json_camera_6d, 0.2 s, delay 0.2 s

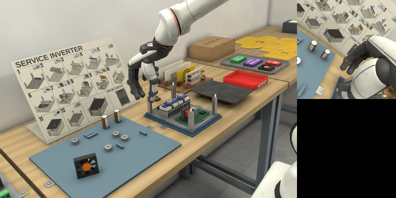R -12 -13 1004, 8 91 41, -69 -25 68, 37, tips 21 37 176, 34 95 178, 9 95 178, -14 57 94, -30 55 84. Base. Camera 512, -7 -90 -42
{"arm": {"position": [-0.012, -0.013, 1.004], "rotation": [-0.722, 0.339, -0.603, -0.686, -0.247, 0.684], "gripper": 0.037, "thumb": [0.021, 0.037, 0.176], "index": [0.034, 0.095, 0.178], "middle": [0.009, 0.095, 0.178], "ring": [-0.014, 0.057, 0.094], "little": [-0.030, 0.055, 0.084]}, "base": [0.000, 0.000, 0.000]}

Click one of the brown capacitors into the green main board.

{"arm": {"position": [-0.090, -0.009, 1.023], "rotation": [-0.712, 0.341, -0.614, -0.698, -0.251, 0.670], "gripper": 0.037, "thumb": [0.021, 0.037, 0.176], "index": [0.034, 0.095, 0.178], "middle": [0.009, 0.096, 0.178], "ring": [-0.014, 0.056, 0.093], "little": [-0.030, 0.056, 0.084]}, "base": [0.000, 0.000, 0.000]}
